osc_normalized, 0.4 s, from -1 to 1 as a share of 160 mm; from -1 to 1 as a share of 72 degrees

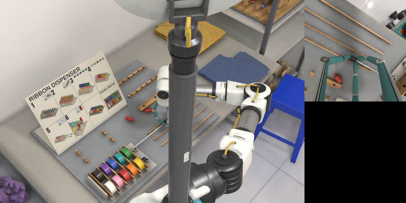R 551 -312 51, 0 1 -100, -26 96 1, 18, tips 0 -23 200, 10 6 200, -10 6 200. Base. Camera -385 282 1449, 58 -32 -75, -49 -87 0

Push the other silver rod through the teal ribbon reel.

[-0.024, 0.103, -0.005, 0.000, 0.000, 0.000, 0.96, 0.000, 0.000, 0.000, 0.000, 0.000, 0.000, 0.000, 0.000, 0.000, 0.000, 0.000, 0.000]
